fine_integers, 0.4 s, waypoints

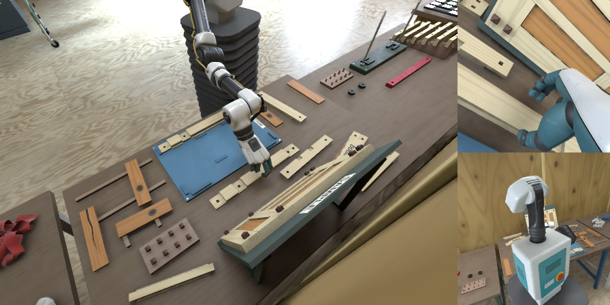R 585 -522 874, 0 0 -100, 97 -23 0, 54, tips 15 12 124, 24 81 126, 7 81 125, -10 40 66, -21 39 60. Base. Camera 831 -923 1560, -43 44 -79, 77 64 -6
58508,-52166,87435,24646,19469,17,5373,1465,1246,12426,2351,8110,12554,660,8126,12533,-1002,3999,6624,-2117,3931,5954,0,0,0

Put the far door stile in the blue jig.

58461,-52234,83761,24745,19366,14,5346,1492,1205,12433,2353,8152,12557,654,8196,12527,-1010,4006,6573,-2123,3927,5933,11,-2,1
